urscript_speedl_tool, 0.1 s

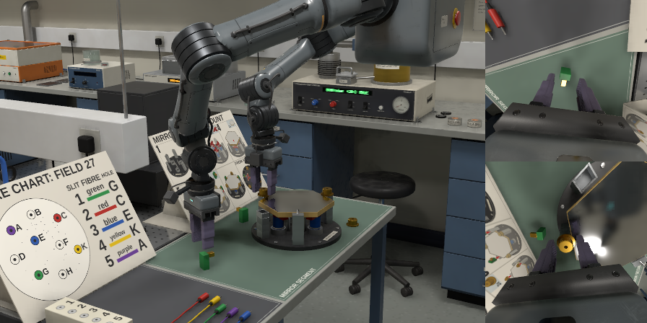R 48 581 1751, 0 100 0, 83 0 -56, 41. L -110 619 1478, 0 100 0, -52 0 86, 44. Base. Camera 695, -1 27 96, 100 2 0

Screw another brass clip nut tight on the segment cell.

speedl(in_tool([-0.001, 0.001, -0.006, 0.00, 0.00, -2.20]), a=5) # right
rq_move(145) # right
speedl(in_tool([0.000, 0.000, 0.000, 0.00, 0.00, 0.00]), a=5) # left
rq_move(136) # left
set_base([0.000, 0.000, 0.00])
